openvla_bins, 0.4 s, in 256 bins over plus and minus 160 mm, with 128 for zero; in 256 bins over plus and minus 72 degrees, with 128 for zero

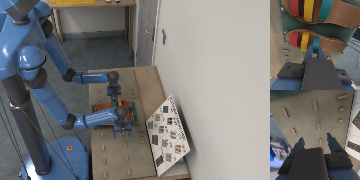R -80 281 1696, -4 71 70, 99 -7 13, 80. L -145 72 1938, -3 71 71, -99 10 -14, 19. Base. Camera 1526, 4 -71 -70

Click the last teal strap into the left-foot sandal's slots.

128 128 128 128 128 128 216 128 122 122 129 128 128 82 128 128 128
